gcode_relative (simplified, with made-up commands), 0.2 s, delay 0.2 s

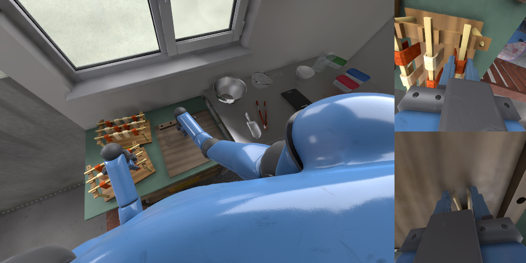R 583 -123 31, 0 0 -100, 98 19 0, 42. L 419 219 142, 3 -1 -100, -99 -17 -3, 23. Base. Camera 90 -27 878, 47 -19 -86, -38 -92 0

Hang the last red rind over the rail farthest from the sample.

T1 G91 G1 X0.0 Y0.0 Z0.0 A0.0 B0.0 C0.0 S27.0
T2 G91 G1 X0.7 Y0.0 Z-0.3 A0.0 B0.0 C0.0 S34.5
